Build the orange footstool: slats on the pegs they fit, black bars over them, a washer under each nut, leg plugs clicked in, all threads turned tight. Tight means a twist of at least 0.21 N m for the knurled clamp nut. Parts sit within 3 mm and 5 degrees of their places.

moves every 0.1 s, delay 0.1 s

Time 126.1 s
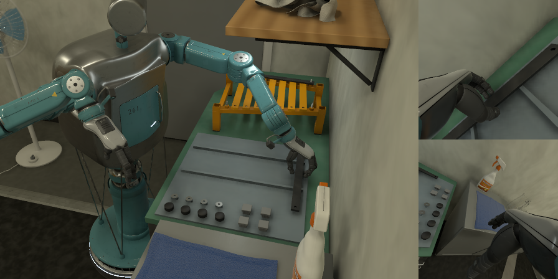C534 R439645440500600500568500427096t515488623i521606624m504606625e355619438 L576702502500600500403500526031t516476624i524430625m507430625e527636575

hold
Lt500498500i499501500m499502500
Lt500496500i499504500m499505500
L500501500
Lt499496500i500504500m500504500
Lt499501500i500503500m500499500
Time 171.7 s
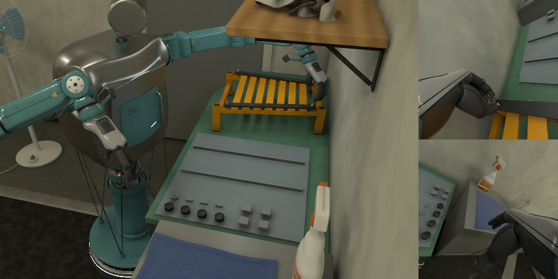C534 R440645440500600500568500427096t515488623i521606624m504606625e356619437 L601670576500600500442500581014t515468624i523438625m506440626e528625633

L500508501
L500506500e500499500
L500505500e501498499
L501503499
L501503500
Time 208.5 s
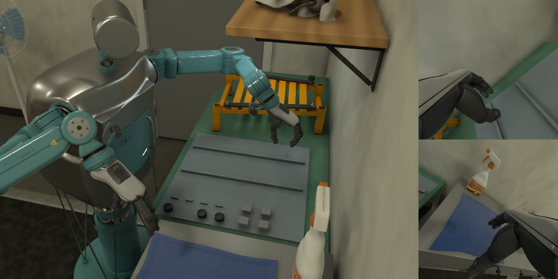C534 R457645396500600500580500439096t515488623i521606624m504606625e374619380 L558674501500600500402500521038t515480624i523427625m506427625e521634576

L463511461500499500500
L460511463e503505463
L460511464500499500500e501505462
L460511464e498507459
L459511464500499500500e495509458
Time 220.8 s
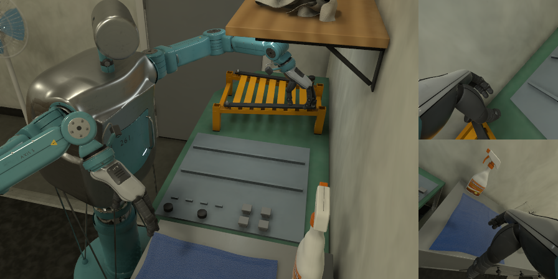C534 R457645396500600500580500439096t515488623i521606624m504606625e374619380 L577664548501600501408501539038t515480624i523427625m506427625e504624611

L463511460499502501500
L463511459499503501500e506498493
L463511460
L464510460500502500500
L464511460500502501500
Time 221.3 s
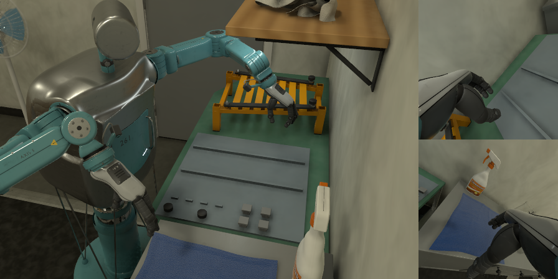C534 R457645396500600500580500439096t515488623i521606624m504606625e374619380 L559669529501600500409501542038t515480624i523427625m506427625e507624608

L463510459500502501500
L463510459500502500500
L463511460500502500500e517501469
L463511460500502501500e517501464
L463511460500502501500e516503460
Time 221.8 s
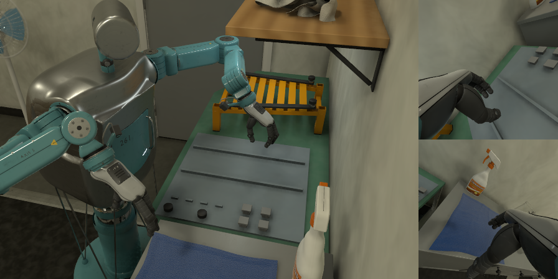C534 R457644396500600500580500439096t515488623i521606624m504606625e374619380 L537675505500600500411500546038t515480624i523427625m506427625e517626590

L463511460500502500500e515505456
L463510460499502500500e512506452
L464511460500502500500e509507449
L464511460500502500500e505507447
L463511460500502500500e501508445
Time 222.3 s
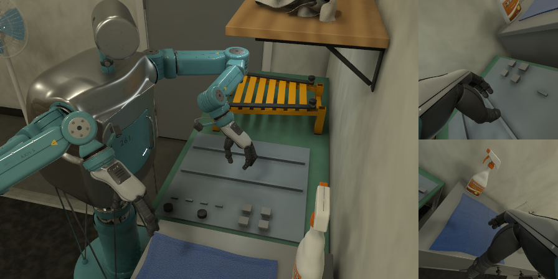C534 R457644396500600500580500439096t515488623i521606624m504606625e374619380 L517681483500600500413500549038t515480624i523427625m506427625e523629563

L463510460500502500500e497509445
L464510460500502500500e492509446
L464510461e488508449
L466512464499502500500e486509454
L472515469
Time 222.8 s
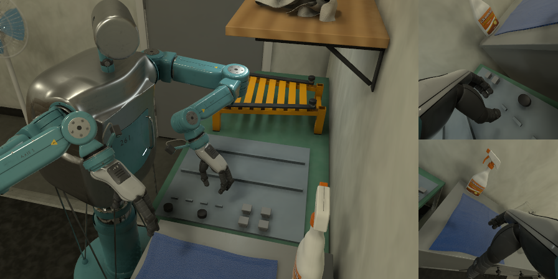C534 R457645396500600500580500439096t515488623i521606624m504606625e374619380 L498687462500600500414500552038t515480624i523427625m506427625e519634535

L480519478
L488521488500501500500
L494520495
L499515498
L500509499
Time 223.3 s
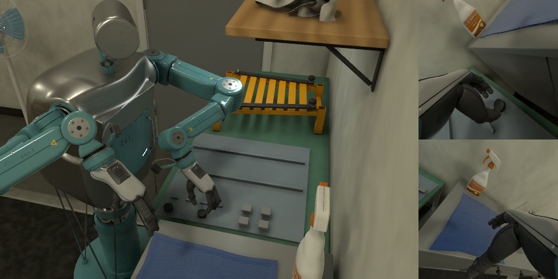C534 R457645396500600500580500439096t515488623i521606624m504606625e374620380 L492697455500600501415500553038t515480624i523427625m506427625e514641527

L500505500
hold
hold
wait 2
L500501500
hold
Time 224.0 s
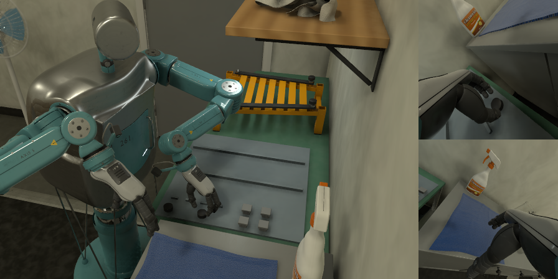C534 R457645396500600500580500439096t515488623i521606624m504606625e374620380 L492698455500600500415500553038t515480624i523427625m506427625e514641527

hold
hold
L500505500
L500511501
L500512501
L501509500e499501500
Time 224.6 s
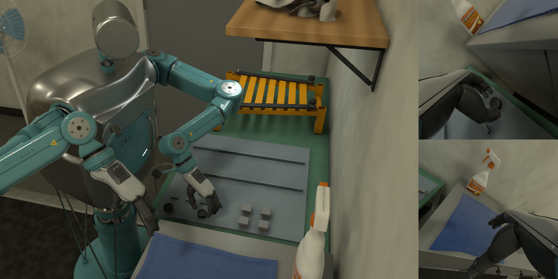C534 R457645396500600500580500439096t515488623i521606624m504606625e374620380 L492702455500600500415500553038t515480624i523427625m506427625e514644527

L501506499
L500503500
hold
hold
Lt500496500i500503500m500503500
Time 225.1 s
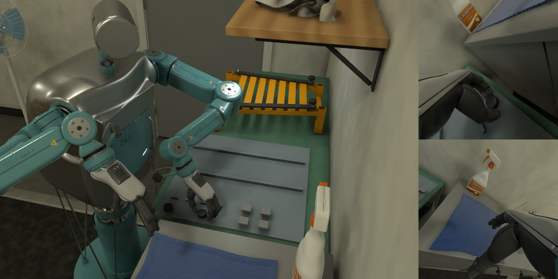C534 R457645396500600500580500439096t515488623i521606624m504606625e374619380 L492704455500600500415500553038t515480624i523427625m506427625e514644527

Lt500494500i500505500m500505500
L500501500
Lt500495500i500505500m500505500
Lt500496500i500505500m500505500
Lt500496500i500505500m500505500
Lt500501500i501500500m500505500
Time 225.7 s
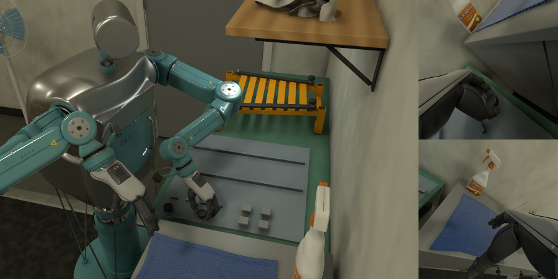C534 R457645396500600500580500439096t515488623i521606624m504606625e374619380 L492704455500600500415500553025t515473625i524434626m506434625e514644527

Lt500495499i500503499m500501499
Lt501486496i499507498m500505498
Lt502477493i498511497m500508496
Lt502483495i499508498m500507497
Li499509497
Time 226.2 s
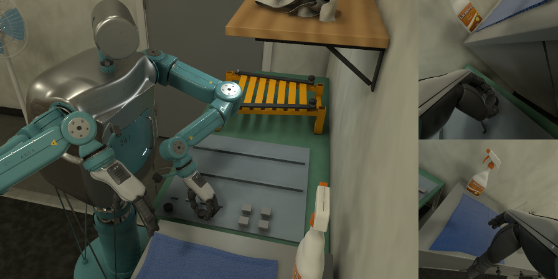C534 R457645396500600500580500439096t515488623i521606624m504606625e374619380 L492704455500600500415500553021t515471624i524435625m506435625e514644527

hold
hold
L500490500i498509498
L501480501
L503471506500499500500
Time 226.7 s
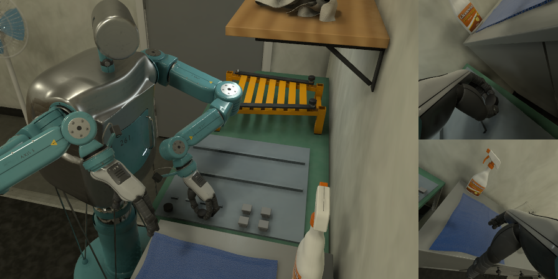C534 R457645396500600500580500439096t515488623i521606624m504606625e374619380 L492701455500600500415500553021t515471624i524435625m506436625e514642528

L506468513500498500500
L514473524500495500500e512483521
L519481534500493500500t502482495i499511497m500508497e514486531
L523484541500492500500t502480494m500509497e514489539
L525485546501492500500t503477492i498513496m500510496e513490545
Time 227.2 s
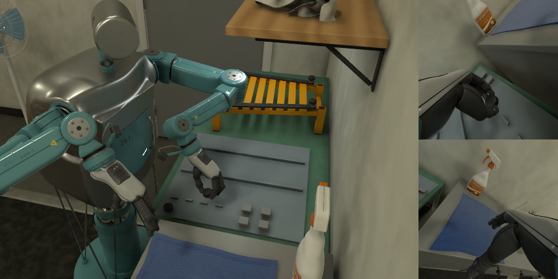C534 R457645396500600500580500439096t515488623i521606624m504606625e374619380 L499688467500600499411501546021t515471624i524435626m506436625e520634541

L525486547501492500500e510490547
L525486547501491500500m499510496e507490550
L526485547500491500500e502490551
L525486547500492500500e498490553
L525486547501492500500
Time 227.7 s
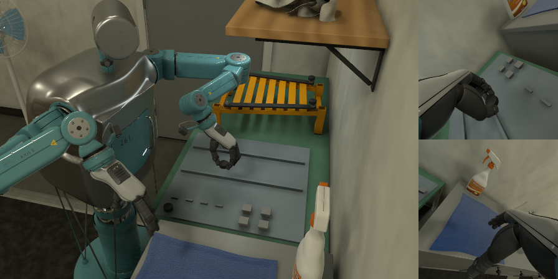C534 R457645396500600500580500439096t515488623i521606624m504606625e374619380 L512680493500600499405501531020t515471624i524435626m506436625e523629569

L525485547501491500500
L526485547501491500500
L526486547501491500500
L524486547500492500500
L522486548500492500500e472492548
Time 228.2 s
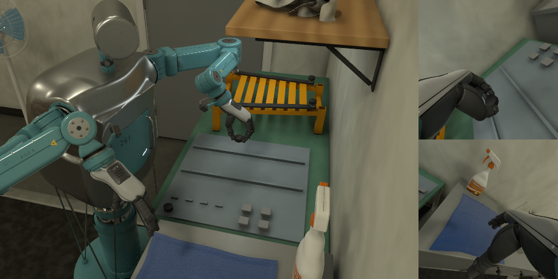C534 R457645396500600500580500439096t515488623i521606624m504606625e374619380 L526672518500600500401500516020t515471624i524435626m506436625e514626598

L519486549501491500500
L516485550501491500500
L513485552500492500500
L509486553500492500500
L505489554501491500500
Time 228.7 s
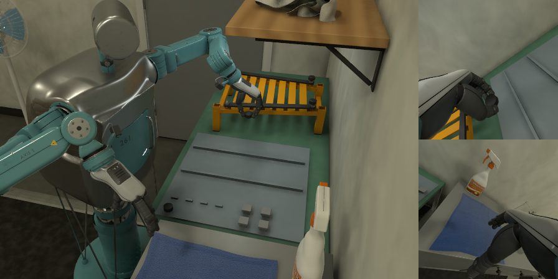C534 R457645396500600500580500439096t515488623i521606624m504606625e374619380 L534664546500600499400500501020t515471624i524435626m506436625e494624620

L502492554501491500500
L500496554500491500500
L499499555500491500500e453508522
L499500555501491500500
L499501555501491500500
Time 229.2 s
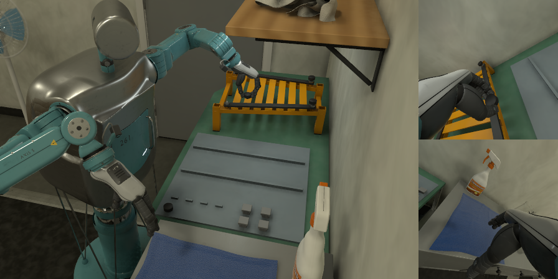C534 R457645396500600500580500439096t515488623i521606624m504606625e374619380 L535661575500600500401500484020t515471624i524435626m506436625e469628633

L498501555500491500500
L498501555500491500500
L498501556501491500500e467507503
L499501556501492500500
L499501555500492500500
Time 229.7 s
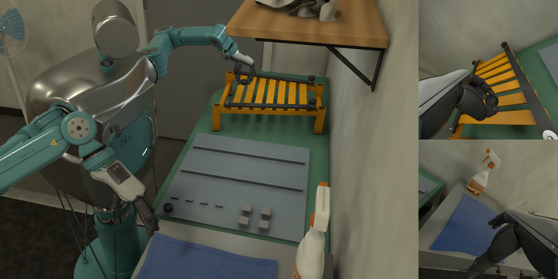C534 R457645396500600500580500439096t515488623i521606624m504606625e374619380 L534662605500600500405500468020t515471624i524435626m506436625e449631636

L499501555500491500500
L499501555501491500500e486504499
L499501555501491499500
L499501554501491499500
L498500553500491500500
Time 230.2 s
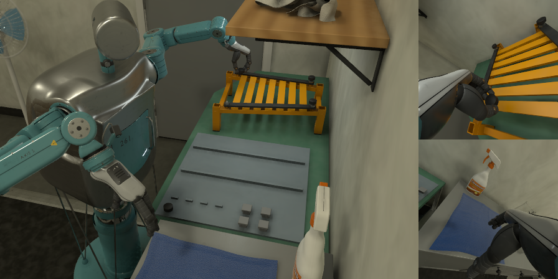C534 R457645396500600500580500439096t515488623i521606624m504606625e374620380 L533662635500600500412500453020t515471624i524435626m506436625e441632636

L499501548500492500500
L500501541501493500500e502503500
L500504530501495500500e502504500
L500507521501496500500
L500509512t503481494i498512496m500508497
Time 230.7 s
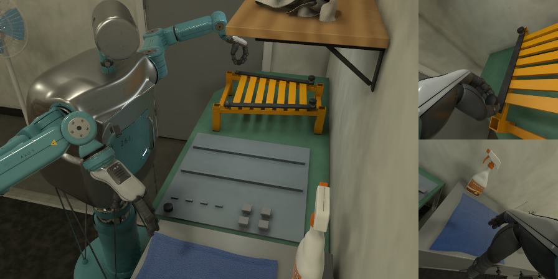C534 R457644396500600500580500439096t515488623i521606624m504606625e374619380 L533664657500600500418500443020t515471624i524435626m506436625e442632636

L500508505t502485496i499510497m500507498
L500506501
hold
L500502499
hold
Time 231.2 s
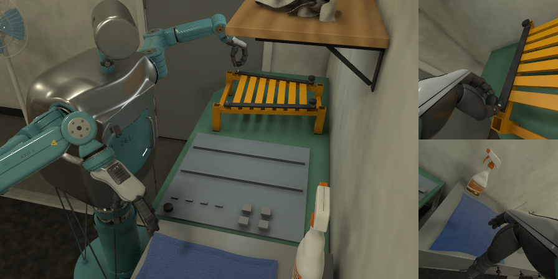C534 R457645396500600500580500439096t515488623i521606624m504606625e374619380 L533667659500600500419500442021t515471624i524435625m506436625e442632636

hold
hold
L500504501
L500507502
L500508502
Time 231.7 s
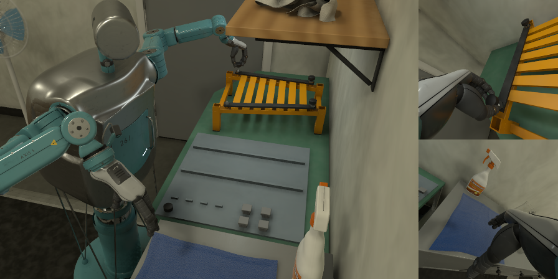C534 R457645396500600500580500439096t515488623i521606624m504606625e374619380 L533669659500600500419500442021t515471624i525435625m506436625e441632636

L500508501
L500507500
L500506500
L500505500
L500504500
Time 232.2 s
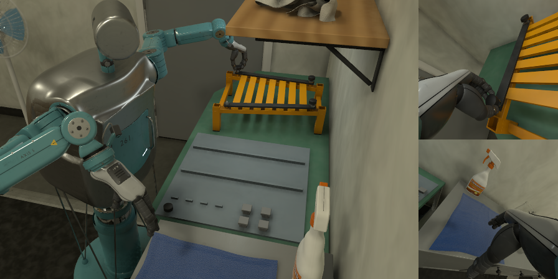C534 R457645396500600500580500439096t515488623i521606624m504606625e374619380 L533672660500600500419500442021t515472624i525435625m506436625e441633636

L500503500
Lt503481494i498510497m500507497
Lt504479493i498511496m500508496
Lt504476492i498512496m500509496
L500502500500503500500
L500502500499520500500e496497500
L500502500499537501500t503477492
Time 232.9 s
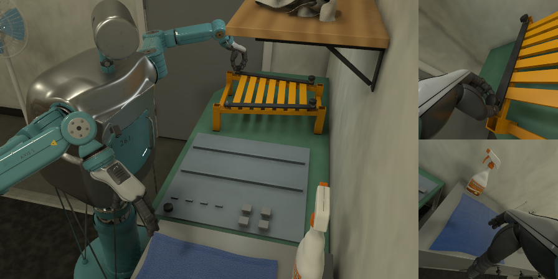C534 R457645396500600500580500439096t515488623i521606624m504606625e374619380 L533672660500600500416501446020t516471624i525436625m507437624e440633636

L500502500500545500500
L500501499500547500500
L500502499500548500500
L500502500500552500500
L500501499500549500500t502485496i498508498m499506498
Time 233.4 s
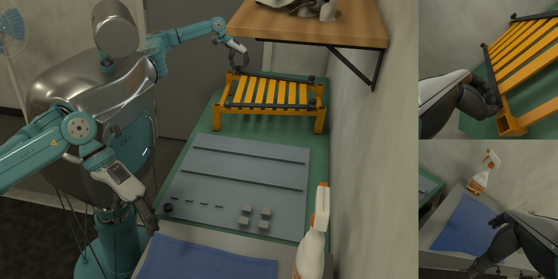C534 R457645396500600500580500439096t515488623i521606624m504606625e374619380 L533673660500600500403500526020t516471624i525435625m507436625e451634636

L500501499500530500500t500497499i500502499m500502499
Lt500501500i500499500m500499500
Lt500501500i500498500m501498500
Lt500501500i500498500m500498500
Lt500502500i500498500m500497500
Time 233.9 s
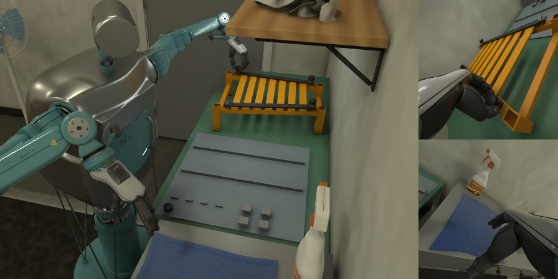C534 R457645396500600500580500439096t515488623i521606624m504606625e374619380 L533673660500600500419500559025t516474624i525432625m506434625e459633635

Lt500505500i500496500m500494500
Lm500494500
Li499498500m500496500
Lt500501500
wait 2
L500497500t500502500i500498500m500499500
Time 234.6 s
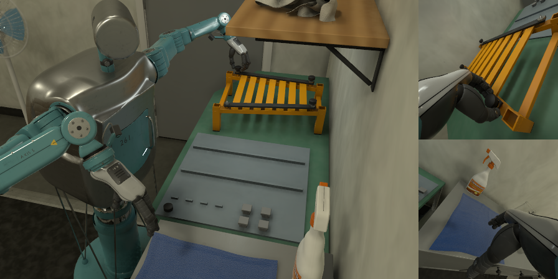C534 R457645396500600500580500439096t515488623i521606624m504606625e374619380 L533673660500600500419500559034t515478624i524429625m506428625e459633635

L500491500
L499485498
L498480492500502500500
L496479483500504500500e494502501
L493486472500506500500e485507501
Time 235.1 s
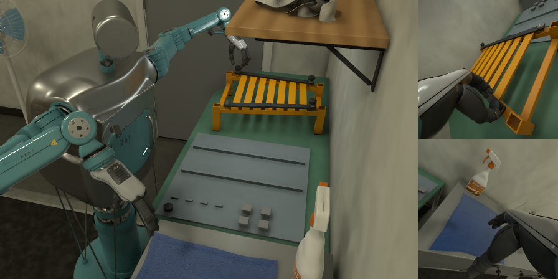C534 R457645396500600500580500439096t515488623i521606624m504606625e374619380 L532666657500600500420500560038t515480624i524427625m506427625e459631635

L491494462500508500500
L489499453500510500500
L488500447499512500500
L488500445499512500500
L488499445499512501500
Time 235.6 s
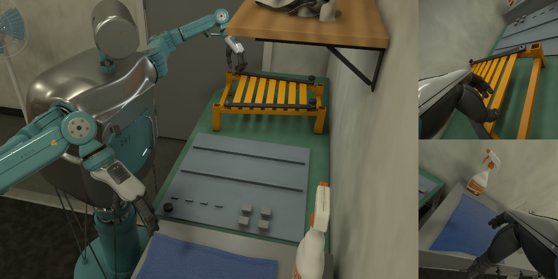C534 R457645396500600500580500439096t515488623i521606624m504606625e374619380 L526663631501600501433500575038t515480624i524427625m506427625e447636636

L488499445499512501500
L488500444499512500500e497507499
L488500444499512500500
L489499445498512500500
L489499444498512501500
